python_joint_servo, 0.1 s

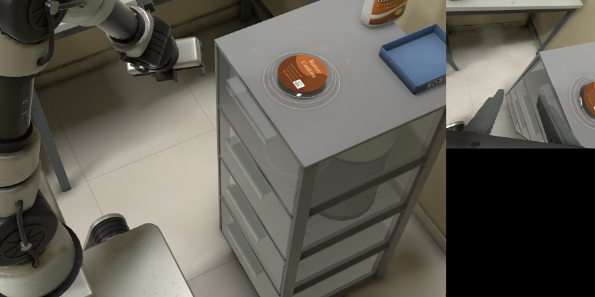R joints -8 14 23 136 79 4 65, 408 267 298, 37 39 -84, 88 -44 18, 63. Torso joints 198. Camera 87 -554 1269, 26 52 -81, 89 -46 -1
arm.servo_j([-0.145, 0.238, 0.396, 2.365, 1.374, 0.071, 1.136])
arm.gripper.move(0.063)
torso.move(0.198)

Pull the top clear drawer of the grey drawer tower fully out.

arm.servo_j([-0.342, 0.326, 0.405, 2.371, 1.340, -0.264, 1.234])
arm.gripper.move(0.060)
